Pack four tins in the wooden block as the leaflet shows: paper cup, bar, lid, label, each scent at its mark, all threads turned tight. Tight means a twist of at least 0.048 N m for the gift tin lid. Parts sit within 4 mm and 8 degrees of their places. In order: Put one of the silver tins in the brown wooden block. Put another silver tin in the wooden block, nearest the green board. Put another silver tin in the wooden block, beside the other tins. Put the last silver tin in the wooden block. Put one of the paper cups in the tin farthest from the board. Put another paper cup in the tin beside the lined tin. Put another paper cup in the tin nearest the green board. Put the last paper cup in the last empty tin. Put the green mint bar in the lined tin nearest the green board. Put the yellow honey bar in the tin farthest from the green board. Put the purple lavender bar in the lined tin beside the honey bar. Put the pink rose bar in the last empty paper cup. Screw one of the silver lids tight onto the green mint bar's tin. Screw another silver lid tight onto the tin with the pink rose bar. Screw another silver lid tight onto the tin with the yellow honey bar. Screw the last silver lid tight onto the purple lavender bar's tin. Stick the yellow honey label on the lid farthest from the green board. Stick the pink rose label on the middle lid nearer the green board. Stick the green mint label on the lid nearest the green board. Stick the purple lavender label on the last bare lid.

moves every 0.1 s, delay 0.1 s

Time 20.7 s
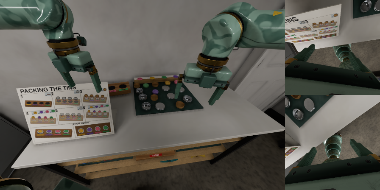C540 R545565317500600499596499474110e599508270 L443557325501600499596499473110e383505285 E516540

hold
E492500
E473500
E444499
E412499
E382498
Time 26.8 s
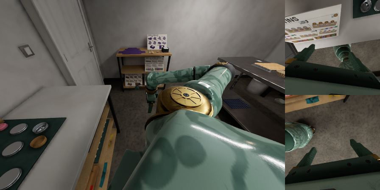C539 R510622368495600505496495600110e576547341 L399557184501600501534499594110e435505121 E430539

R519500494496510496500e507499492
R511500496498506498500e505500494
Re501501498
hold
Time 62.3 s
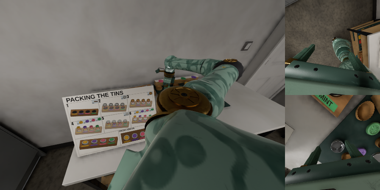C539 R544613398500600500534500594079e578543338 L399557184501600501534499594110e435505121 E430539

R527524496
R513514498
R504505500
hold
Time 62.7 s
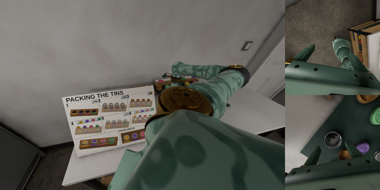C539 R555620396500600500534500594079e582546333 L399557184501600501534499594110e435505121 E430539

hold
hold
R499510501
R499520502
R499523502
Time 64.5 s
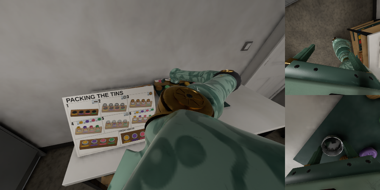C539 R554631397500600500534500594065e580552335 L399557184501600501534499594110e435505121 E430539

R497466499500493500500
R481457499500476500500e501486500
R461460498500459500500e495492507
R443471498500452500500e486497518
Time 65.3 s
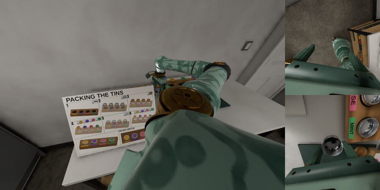C539 R523612396500600500448500586065e574547343 L399557184501600501534499594110e435505121 E430539

R430499498500465500500e459499531
R431500498500468501500
R430499498501471501500
R431499498501475501500
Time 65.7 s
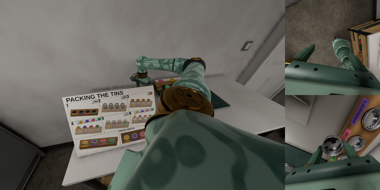C539 R494612396500600499414501551065e556547356 L399557184501600501534499594110e435505121 E430539

R430500498500478500500
R430500498500481500500
R431500498501484501500
R431499498501488501500e436496505
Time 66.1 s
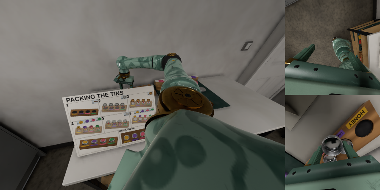C539 R465612395501600499402501522065e532545365 L399557184501600501534499594110e435505121 E430539

R434499498501491501500e434495500
R444498498501494501500
R458500498501497501500
R478500500500499501500
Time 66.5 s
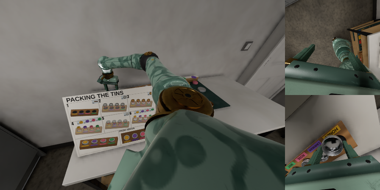C539 R440612394501600500400501509065e506543365 L399557184501600501534499594110e435505121 E430539

hold
hold
hold
hold
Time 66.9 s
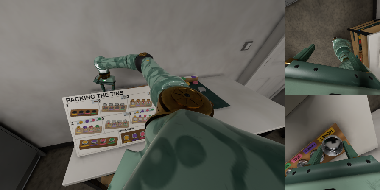C539 R436612394500600500400500508065e500544364 L399557184501600501534499594110e435505121 E430539

hold
R502508507
R503517514
R502520516
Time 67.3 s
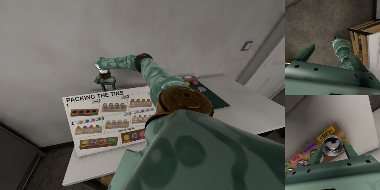C539 R436614396500600499400500509065e499545364 L399557184501600501534499594110e435505121 E430539

R501517513
R501514508
R501512503
R501511501
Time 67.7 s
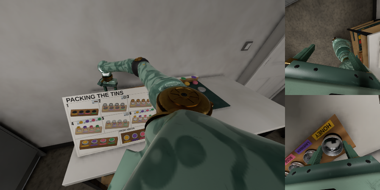C539 R437622401500600499400500508065e496549362 L399557184501600501534499594110e435505121 E430539

R500509500
R500505500
hold
hold
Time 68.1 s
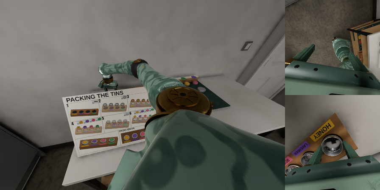C539 R437625401500600499400500508065e495551362 L399557184501600501534499594110e435505121 E430539

hold
R501499500501500500511
hold
hold
hold
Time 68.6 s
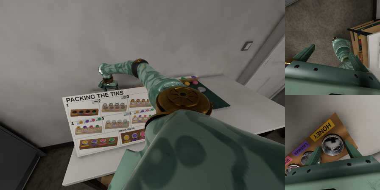C539 R437625401500600500400500508076e495550362 L399557184501600501534499594110e435505121 E430539

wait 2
R506486500
R515473500
R537475500
R558486499
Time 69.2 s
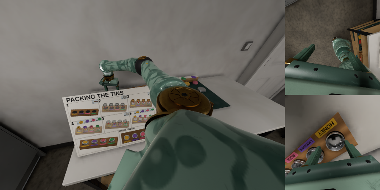C539 R441618401500600501400500508076e500548364 L399557184501600501534499594110e435505121 E430539

R570495499
R572499499499500500493
R572502499
R572503499
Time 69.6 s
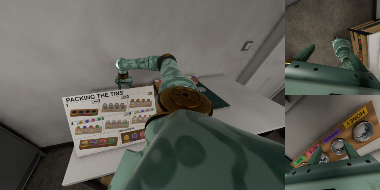C539 R468616400499600501400499509069e527546365 L399557184501600501534499594110e435505121 E430539

R572504499e557500482
R573504499e555503478 Le499501500
R572504499e551504475
R571503498e547504473
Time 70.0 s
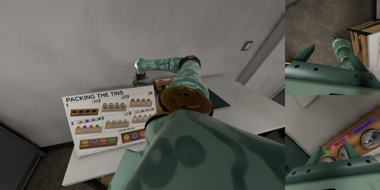C539 R498617400499600500400499508069e551546359 L399557184501600501534499594110e435505121 E430539

R571504498e542503471
R571503498e539503469
R572503499e534503470
R570502499e529505471
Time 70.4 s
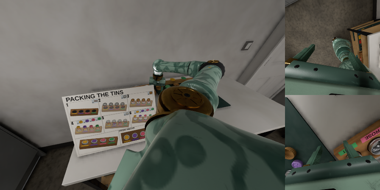C539 R527618399499600500400499508069e570547346 L399557184501600501534499594110e435505121 E430539

R571504498e526506470
R571504498e521509473
R569502499e516507478
R567503499e512506482
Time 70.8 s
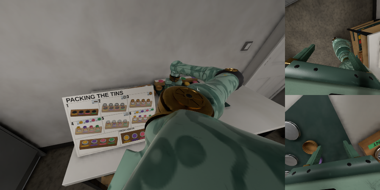C539 R556620399499600500400499508069e581550334 L399557184501600501534499594110e434505121 E430539

R557503499e508506487
R543502499e505505490
R523501499e502505496
Re501502497
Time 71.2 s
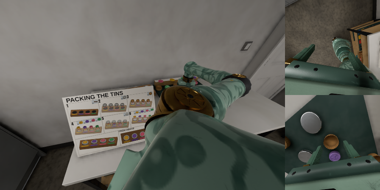C539 R577621399499600500400499508069e584553329 L399558184501600501534499594110e434506121 E430539

hold
hold
hold
R500510502
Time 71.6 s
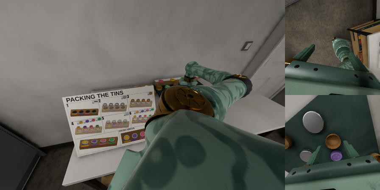C539 R578621398500600500400500508069e585553328 L399557184501600501534499594110e435505121 E430539

R500520502
R499522502
R500517501
R500511500
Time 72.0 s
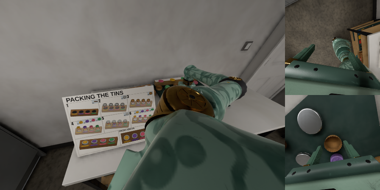C539 R578628399500600499400500508069e584556329 L399557184501600501534499594110e434505121 E430539

R500507499
hold
hold
hold
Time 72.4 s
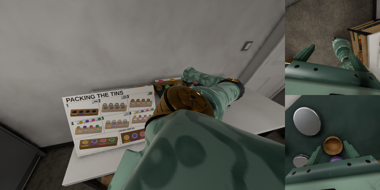C539 R577631399500600500400500508069e583558329 L399557184501600501534499594110e434505121 E430539

R500499500500500500497
hold
hold
R501500500500500500497
hold
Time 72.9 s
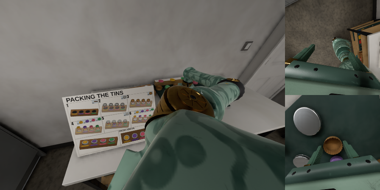C539 R577630399500600500400500508066e583558329 L399557184501600501534499594110e434505121 E430539

R500500500500500500497
hold
hold
hold
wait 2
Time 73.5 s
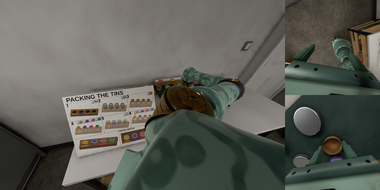C539 R578631399500600500400500508060e583558330 L399557184501600501534499594110e434505121 E430539

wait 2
R500500500500500500497
R500500500500500500496
R500500500500500500509
R500500500500500500497
hold
R500499500500500500496
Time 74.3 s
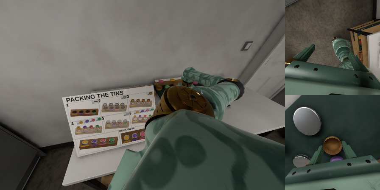C539 R577631399500600500400500508059e583558330 L399557184501600501534499594110e434505121 E430539

R500499500500500500509
R500500500500500500497
R500500500500500500496
R500500500500500500509
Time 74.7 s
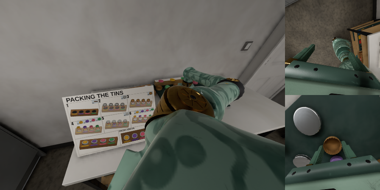C539 R577631399500600500400500508057e583558330 L399557184501600501534499594110e434505121 E430539

hold
R500491500500500500497
R500474499500498500509
R489461499500492500500
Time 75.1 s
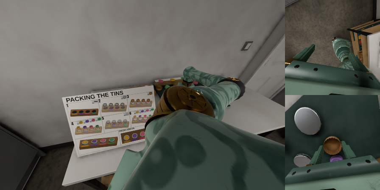C539 R577628399500600500400500508056e583558329 L399557184501600501534499594110e434505121 E430539

R468458498500483500500
R448467499500477500500e498486505
R436479499500475500500e492492514
R431490499499475500500e486496521
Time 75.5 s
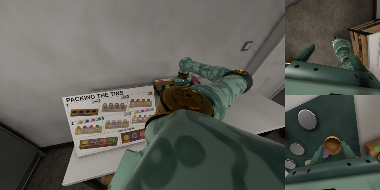C539 R563613399500600501401500484056e584550330 L399557184501600501534499594110e434505121 E430539

R430496498499477500500e483499523
R429499498500479501500
R429499498500480501500
R429500498500481501500
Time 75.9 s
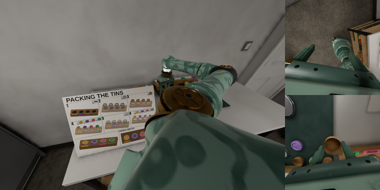C539 R534612398500600500412500453056e577549339 L399557184501600501534499594110e434505121 E430539

R430500498500483500500e467499530
R430499498500485500500e462500530
R430499498500487501500e457498529
R430499498500488501500
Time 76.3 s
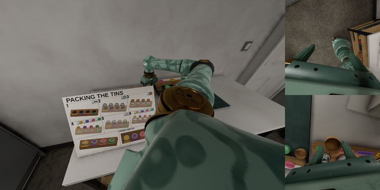C539 R505612397501600500425500434056e563548352 L399557184501600501534499594110e434505121 E430539

R431500498500489501500
R430499498501490501500
R430499498501491500500
R430499498501493500500
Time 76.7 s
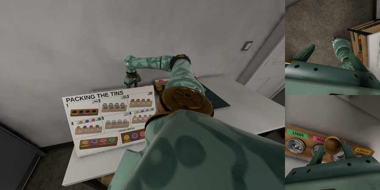C539 R476612396500600500436500423056e542545362 L399557184501600501534499594110e435505121 E430539

R430499498500495501500e435495508
R438500498500496501500e442496502
R450499499e452497498
R468500499501499501500
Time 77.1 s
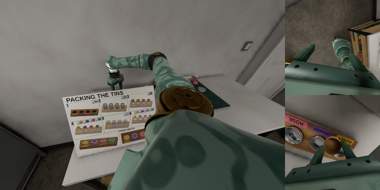C539 R449612395501600499442500418056e516544366 L399557184501600501534499594110e435505121 E430539

R486499500
hold
hold
hold
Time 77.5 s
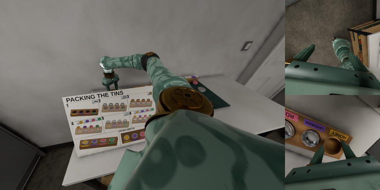C539 R443612395500600500443500418056e507544365 L399557184501600501534499594110e434505121 E430539

hold
R492504507
R485509513
R484513512
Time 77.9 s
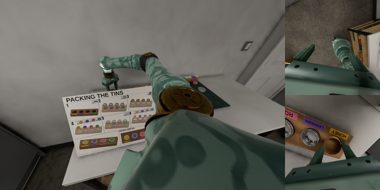C539 R441613397500600500443500418056e505544365 L399557184501600501534499594110e434505121 E430539

R489513508
R495512504
R499510502
R500510500
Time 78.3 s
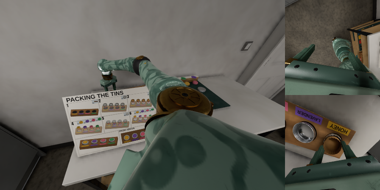C539 R437619400500600500443500418056e497547363 L399557184501600501534499594110e435505121 E430539

R500509500
R500506500
hold
hold
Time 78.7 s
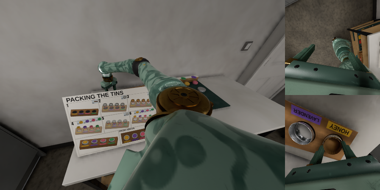C539 R437622400500600500443500418056e496549363 L399557184501600501534499594110e435505121 E430539

hold
R501500500500500500511
hold
hold
hold
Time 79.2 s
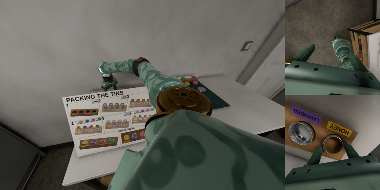C539 R437622400500600500443500418067e496549363 L399557184501600501534499594110e435505121 E430539

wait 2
R511489499500504500500
R525480498500509500500
R545481496500515500500
R561490495500520500500
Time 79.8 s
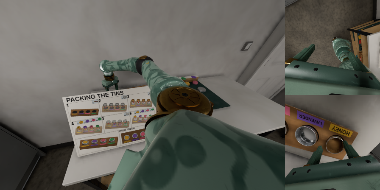C539 R442618400500600500438500422067e503547364 L399557184501600501534499594110e435505121 E430539

R570497494499522500500
R572500494499523500500
R572501493499523500500
R573502493499523499500
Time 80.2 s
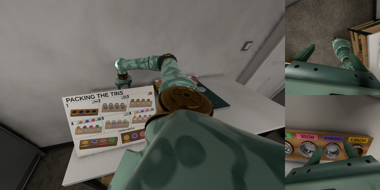C539 R468616398499600501418500443067e531545365 L399557184501600501534499594110e434505121 E430539

R572503493499522499500e560505477 Le500500500
R571503493499522500500
R571503493499523500500
R573502493499523500500e549502466
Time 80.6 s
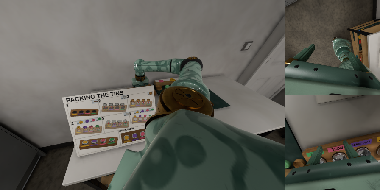C539 R497617395499600501404500472067e556547356 L399557184501600501534499594110e434505121 E430539

R573503493499523499500e544502464
R571503493499522499500e538501464
R572503494499522499500e534500463
R571502494500522500500e530499463
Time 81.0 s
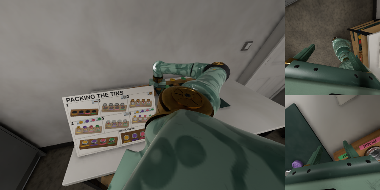C539 R526618392500600500400500504067e575548341 L399557184501600501534499594110e434505121 E430539

R571502493500523500500e525499465
R571502493500522500500e521500466
R571502493500522500500e517500470
R570502494500522499500e513501474
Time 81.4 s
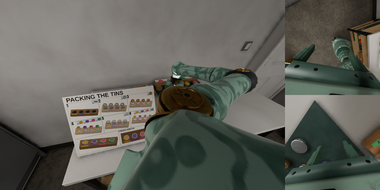C539 R556618390499600500407499536067e586548326 L399557184501600501534499594110e434505121 E430539

R570502493499523499500e509502480
R570503493499522500500
R570502494500522500500
R570502494500522499500
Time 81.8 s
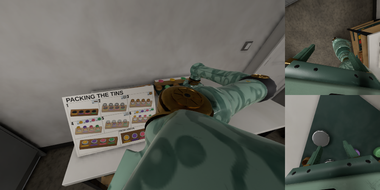C539 R585619387499600500423500564067e591548317 L399557184501600501534499594110e434505121 E430539

R569503494500522499500
R567503494500521499500
R557502495500518499500
R543501497500514499500
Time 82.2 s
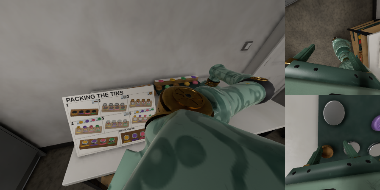C539 R614620385499600500446500584067e590551318 L399557184501600501534499594110e434505121 E430539

R523500499
R508500500
R501500501500500499500
hold
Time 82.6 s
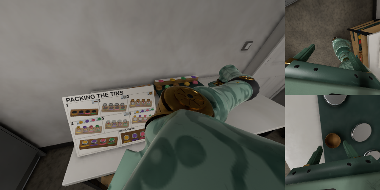C539 R625621383499600500457500590067e587553324 L399557184501600501534499594110e435505121 E430539

hold
hold
hold
hold
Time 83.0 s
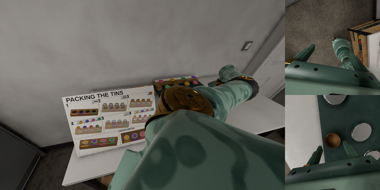C539 R625621384500600500458500591067e587553324 L399557184501600501534499594110e434505121 E430539

R499510500
R499520500
R499522500
R500517500
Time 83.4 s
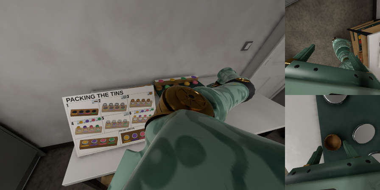C539 R625626384499600500458500591067e586556325 L399557184501600501534499594110e434505121 E430539

R500511500
R500506499
R500503500
hold
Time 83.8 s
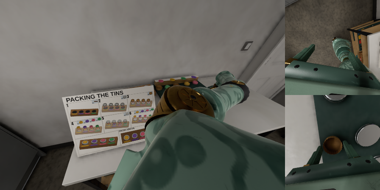C539 R625630383500600500458500591067e585559326 L399557184501600501534499594110e435505121 E430539

hold
R500499499500500499497
hold
hold
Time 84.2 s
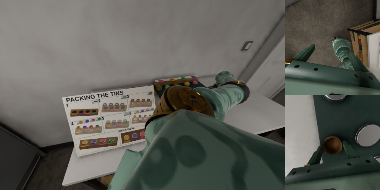C539 R625630383500600500458501591064e585559326 L399557184501600501534499594110e435505121 E430539

R500500500500500501497
hold
R500500501500500500497
hold
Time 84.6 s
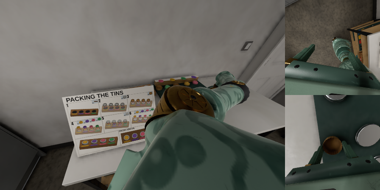C539 R625630383500600500458500591060e585559326 L399557184501600501534499594110e434505121 E430539

hold
hold
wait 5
R500482499500498500500
R497464501501493500500
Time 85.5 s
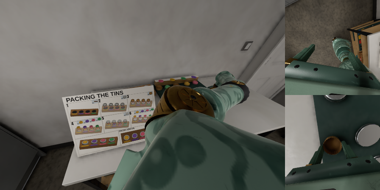C539 R625630384500600500458500591059e585559326 L399557184501600501534499594110e434505121 E430539

R483453506501479500500
R467453512500465500500
R450464518500458500500
R440478522500458501500
